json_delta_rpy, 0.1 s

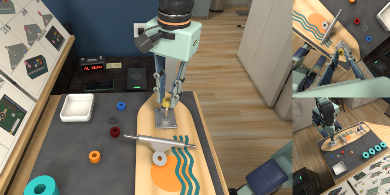R 415 -239 114, 0 0 -100, 65 -76 0, 23. Base. Camera 603 149 466, -25 -73 -64, -95 32 0

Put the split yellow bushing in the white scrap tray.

{"arm": {"position": {"x": 9.1, "y": -6.1, "z": 7.6}, "rotation": {"roll": -0.3, "pitch": -0.3, "yaw": -1.2}, "grip": 0.14}}
